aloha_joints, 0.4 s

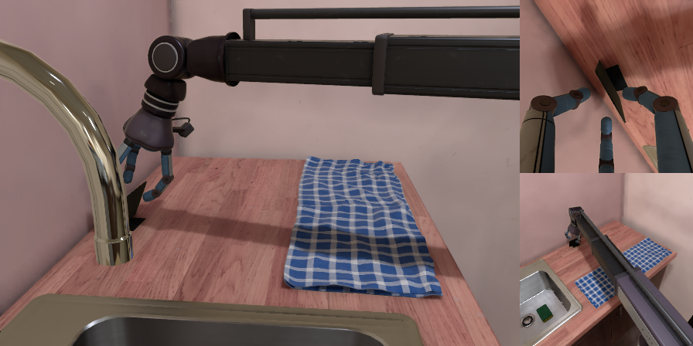R joints 63 206 206 6 -67 -135, 505 -831 77, 26 -30 -92, 34 92 -20, 52, tips 0 -34 147, 29 17 147, -29 17 147. Torso joints 733. Camera 896 -37 369, -63 -71 -30, -75 66 -1
[1.094, 0.206, 0.206, 0.103, -1.174, -2.364, 0.37, 0.000, -0.034, 0.147, 0.029, 0.017, 0.147, -0.029, 0.017, 0.147, 0.733]

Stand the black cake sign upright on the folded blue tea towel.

[1.095, 0.205, 0.205, 0.107, -1.166, -2.366, 0.37, 0.000, -0.034, 0.146, 0.029, 0.017, 0.147, -0.030, 0.017, 0.147, 0.715]
